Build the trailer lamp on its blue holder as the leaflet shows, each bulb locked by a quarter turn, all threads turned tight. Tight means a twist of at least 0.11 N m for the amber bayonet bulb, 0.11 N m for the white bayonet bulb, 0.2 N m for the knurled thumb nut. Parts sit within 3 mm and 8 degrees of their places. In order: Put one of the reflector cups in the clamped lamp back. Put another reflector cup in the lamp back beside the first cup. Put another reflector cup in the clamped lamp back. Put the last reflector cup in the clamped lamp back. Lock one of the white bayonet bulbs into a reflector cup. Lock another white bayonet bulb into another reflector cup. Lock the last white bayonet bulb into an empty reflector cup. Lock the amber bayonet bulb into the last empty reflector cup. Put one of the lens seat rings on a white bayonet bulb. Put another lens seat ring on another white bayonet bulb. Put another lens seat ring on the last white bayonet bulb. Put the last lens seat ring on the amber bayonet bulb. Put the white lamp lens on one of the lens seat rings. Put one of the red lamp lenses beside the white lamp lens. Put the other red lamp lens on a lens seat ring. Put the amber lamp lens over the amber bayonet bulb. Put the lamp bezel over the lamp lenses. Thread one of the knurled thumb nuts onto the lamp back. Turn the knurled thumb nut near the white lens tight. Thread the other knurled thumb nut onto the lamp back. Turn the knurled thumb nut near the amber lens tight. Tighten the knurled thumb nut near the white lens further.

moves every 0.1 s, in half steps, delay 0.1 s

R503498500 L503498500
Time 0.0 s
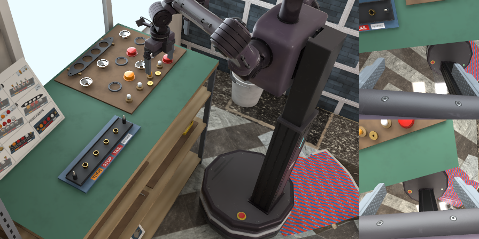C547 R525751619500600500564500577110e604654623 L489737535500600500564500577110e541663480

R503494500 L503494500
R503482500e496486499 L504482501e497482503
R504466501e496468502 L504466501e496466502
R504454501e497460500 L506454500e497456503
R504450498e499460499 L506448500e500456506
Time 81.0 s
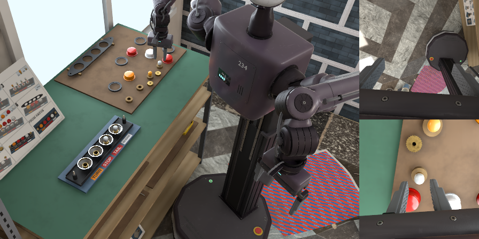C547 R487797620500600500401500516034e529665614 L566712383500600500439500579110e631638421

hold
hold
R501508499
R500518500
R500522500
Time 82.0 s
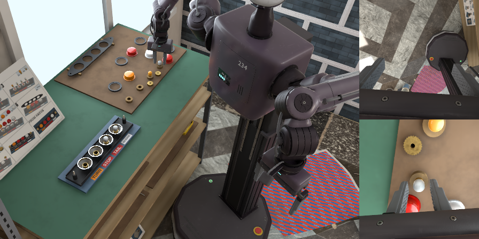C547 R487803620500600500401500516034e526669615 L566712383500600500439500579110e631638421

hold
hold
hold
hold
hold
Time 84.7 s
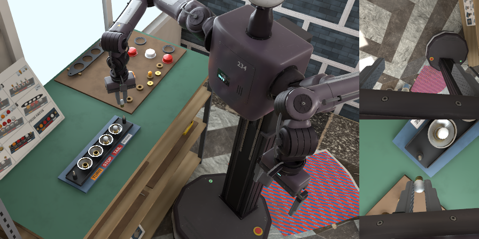C547 R451785532501600500407501463016e475699598 L566712383500600500439500579110e632638422

R472498429499486501500e447510434
R461496409500482500500e436498410
R457496395501480501500e436496394
R455496385500480503500e443482384
R457502386499482501500e454474381
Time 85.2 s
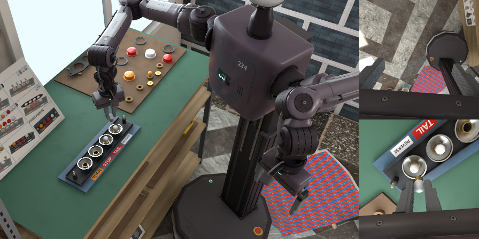C547 R441784509500600500414500449016e460702578 L566712383500600500439500579110e632638422

R459508396499488501500e467468384
R469524418499494501500e482472400
R477542447e490494427
R490548472
R498542490
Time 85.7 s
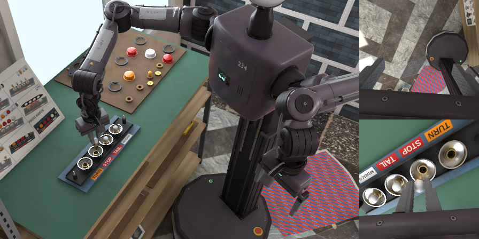C547 R431790484500600501419500441016e452695549 L566712383500600500439500579110e632638422

R500526500
R502512504
hold
hold
hold
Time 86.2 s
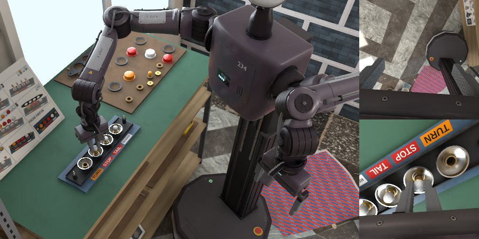C547 R430796482500600500419500441016e452698547 L566712383500600500439500579110e632639422

hold
R503498503
R502498504500498500500
R502498504
hold
hold
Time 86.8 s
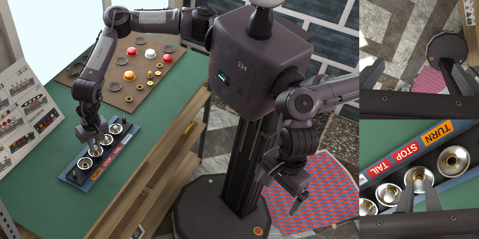C547 R430796482500600500420500440016e452698547 L566712383500600500439500579110e632639422

hold
R501500501
hold
R501504501
R501508501
R502510504
R502510504
R500510503
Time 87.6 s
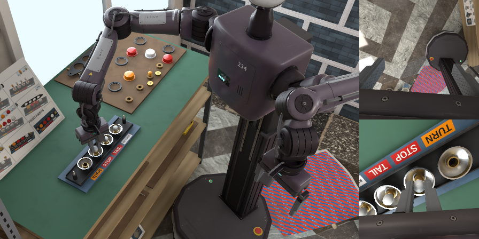C547 R431798482500600500420500440016e452699547 L566712383500600500439500579110e632639422

R501510501
hold
hold
R503502503500528500500
R503502503500558500500
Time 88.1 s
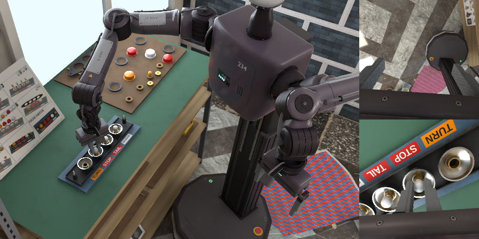C547 R430800482500600500418500443016e452700546 L566712383500600500439500579110e632639422

R503502503499582499500
R502502504499600499500
R502502504500608500500e501516499
R500502503500610500500
R500500503500606500500
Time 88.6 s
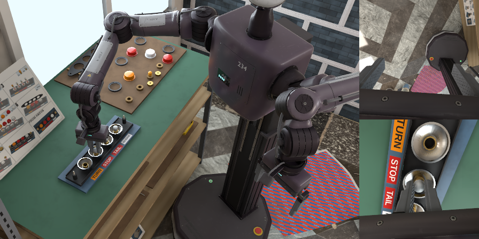C547 R430800482500600500404500526016e453704548 L566712383500600500439500579110e632639422

R500500503500598500500
R500500503500580500500
R500500503500562500500
R500500503500546500500e500502494
R500500503500532500500
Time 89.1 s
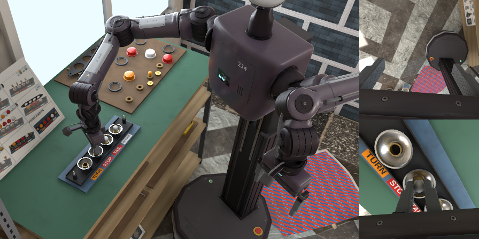C547 R431800482500600500445500584016e453708549 L566712383500600500439500579110e632639422

R500500503500516500500
hold
hold
R500500503501502501511
hold
hold
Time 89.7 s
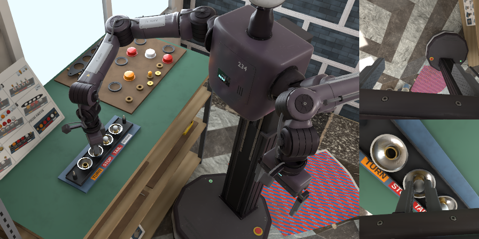C547 R431800482500600500458500591016e453708548 L566712383500600500439500579110e632639422

hold
hold
hold
R504492501
R503480500
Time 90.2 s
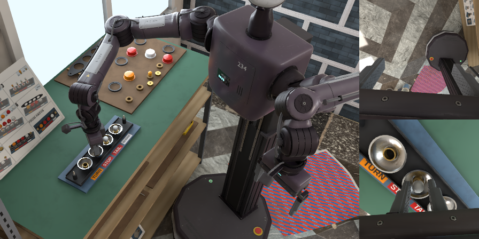C547 R430800483500600501458500591027e453708548 L566712383500600500439500579110e632639422

R505466512e498472514
R513454533e498454533
R525458562499496499500e503458562
R538476593499486499500e515474591
R546492614500478500507
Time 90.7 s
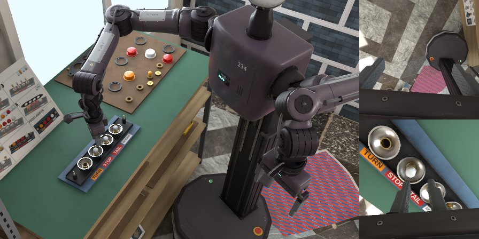C547 R433791489500600500457500590027e453700557 L566712383500600500439500579110e632639422

R548498621500474500500
R546500619501470499500
R548500618501468499500
R549500616500466500500
R549500616500464500500
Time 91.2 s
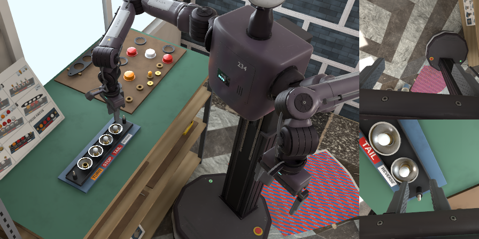C547 R446790522500600500435500576034e466698589 L566712383500600500439500579110e632639422

R549500619501464499500
R549500619501464499500
R548500618500464500500
R548500618500464500500e624482557
R548500618500466500500e624478541
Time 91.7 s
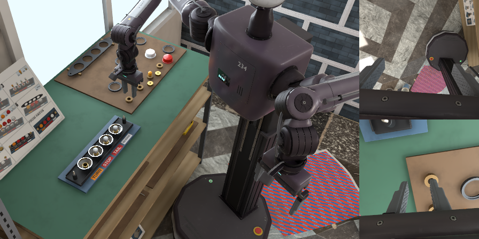C547 R458791552500600500415500553034e495694613 L566712383500600500439500579110e632639422

R548500618500468500500e619472526
R548500618501470501500e614470513
R547502615501474501500e602470503
R543508602500480500500e576476496
R534520582500488500500e548486495
